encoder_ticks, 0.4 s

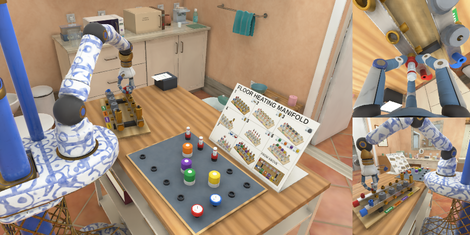R joints -46 47 -2 75 3 58 -61, 457 403 103, -2 3 -100, -23 97 3, 22, tips 0 -18 146, 16 9 146, -17 10 146. Torso joints 592. Base. Camera -97 -944 801, 47 71 -52, 84 -54 1
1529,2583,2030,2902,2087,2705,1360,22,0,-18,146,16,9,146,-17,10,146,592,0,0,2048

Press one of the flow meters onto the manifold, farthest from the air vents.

1531,2603,2032,2901,2086,2687,1360,7,0,-2,138,-5,-2,133,4,-2,133,592,0,0,2048
